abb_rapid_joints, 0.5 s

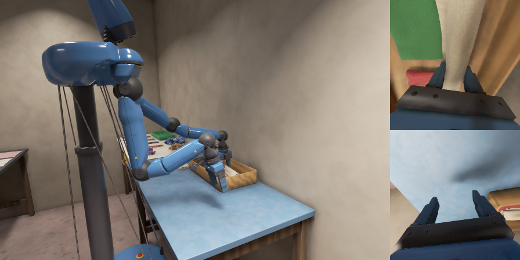R joints 25 -2 121 6 -107 -26, 426 -350 111, 24 0 -97, -6 100 -1, 80. L joints -20 47 35 -2 -76 -67, 662 14 35, 9 0 -100, 99 5 9, 43. Torso joints 682. Base. Camera -11 -1195 541, 36 92 -17, 93 -37 -4
T_ROB_R: MoveAbsJ [24.9,-1.6,121.4,6.3,-106.9,-25.6], vmax, fine, tool0;
T_ROB_R: g_MoveTo 80.3;
T_ROB_L: MoveAbsJ [-19.7,46.5,34.6,-1.8,-76.3,-67.1], vmax, fine, tool0;
T_ROB_L: g_MoveTo 43.4;
Set_torso [682.0];
Set_base [0.0,0.0,0.0];

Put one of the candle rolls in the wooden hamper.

T_ROB_L: MoveAbsJ [-19.7,47.3,32.8,-1.8,-75.2,-67.0], vmax, fine, tool0;
T_ROB_L: g_MoveTo 41.1;
